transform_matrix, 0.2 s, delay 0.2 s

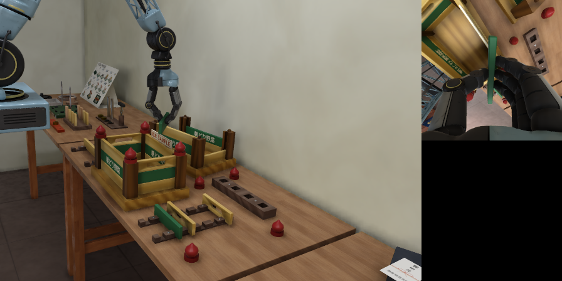R 591 -57 292, 7 -6 -100, 78 -62 9, 7, tips 0 -17 175, 30 13 178, 0 13 178, -30 13 178. Base. Camera -96 -1284 648, 57 77 -30, 82 -57 7
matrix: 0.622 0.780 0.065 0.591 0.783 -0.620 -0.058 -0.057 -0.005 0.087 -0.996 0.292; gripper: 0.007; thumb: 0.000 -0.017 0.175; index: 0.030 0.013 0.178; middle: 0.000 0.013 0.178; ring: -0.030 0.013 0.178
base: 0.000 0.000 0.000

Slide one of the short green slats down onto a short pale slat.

matrix: 0.750 0.658 0.060 0.649 0.661 -0.747 -0.070 0.030 -0.002 0.092 -0.996 0.289; gripper: 0.000; thumb: 0.000 0.007 0.164; index: 0.030 -0.001 0.172; middle: 0.000 0.002 0.173; ring: -0.030 0.000 0.172
